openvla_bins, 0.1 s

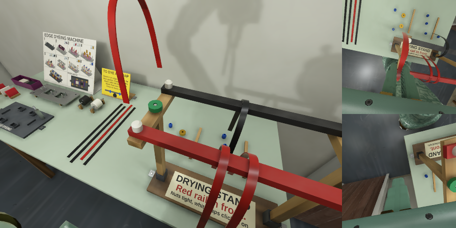R 368 108 145, 1 72 69, -92 -26 28, 0. L -70 -182 207, 13 68 72, 93 17 -33, 10. Base. Head 22 43. Camera 1339, 0 -73 -69

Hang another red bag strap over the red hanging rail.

128 128 128 128 128 128 0 139 134 114 127 128 128 0 128 128 128 128 128
